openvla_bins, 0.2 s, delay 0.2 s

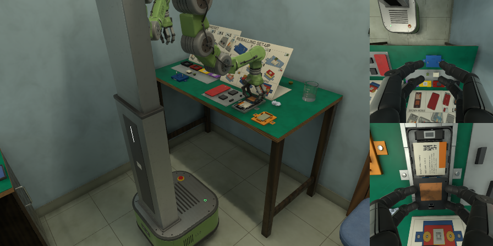R 386 -142 1551, 8 84 54, -61 -39 69, 52, tips 18 -34 137, 18 34 137, -18 34 137, -18 -35 137. L -110 -517 1736, 9 84 54, -60 -39 70, 29, tips 18 23 146, 18 -23 146, -18 -22 146, -18 23 146. Base. Camera 1585, -8 -84 -54

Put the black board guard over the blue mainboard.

129 130 129 128 128 128 76 128 128 128 128 128 128 128 128 128 128 128 128 128 128 128 128 128 128 60 128 128 128 128 128 128 128 128 128 128 128 128 128 128 128
